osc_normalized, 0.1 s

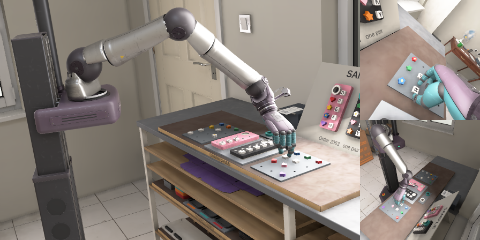R 666 -176 47, 0 0 -100, 34 -94 0, 13, tips 15 27 125, 15 66 125, 6 44 74, -10 40 66, -21 39 59. Base. Camera 145 -1604 639, 12 95 -29, 98 -16 -10

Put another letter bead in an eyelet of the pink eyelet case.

[0.003, -0.001, -0.011, 0.000, 0.000, 0.000, 0.72, 0.000, 0.000, 0.000, 0.000, 0.000, 0.000, 0.000, 0.000, 0.000, 0.000, 0.000, 0.000, 0.000, 0.000, 0.000, 0.000, 0.000, 0.000]
